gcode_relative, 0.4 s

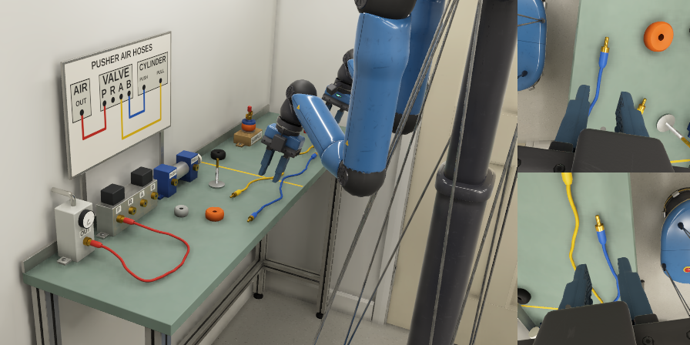R 349 -433 121, 26 11 -96, -97 1 -26, 30. L 353 35 125, 24 16 -96, 97 -1 25, 30. Base. Camera -187 1404 775, 35 -84 -40, -91 -41 6

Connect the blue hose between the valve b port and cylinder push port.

M100 (base) 0.5 0.9 0.0
